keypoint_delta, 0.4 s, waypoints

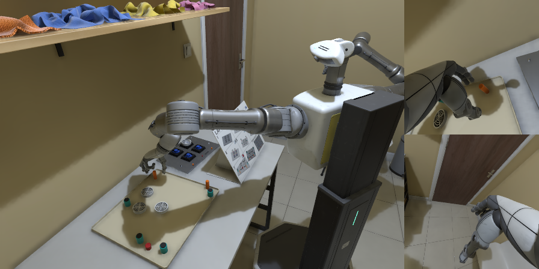R 782 456 1489, 0 100 0, -46 0 89, 104, tips 9 -10 133, 25 112 135, 7 113 135, -11 113 131. L -265 742 972, 0 100 1, 99 0 -15, 69, tips 12 -8 134, 26 -94 136, 7 -94 135, -11 -43 71. Base. Camera 819, -2 49 87, 100 5 0

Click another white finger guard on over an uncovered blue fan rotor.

R500500500500500500500500500 L470524423504500510493499487t500500500i500500500m500500500r500500500 B500500500
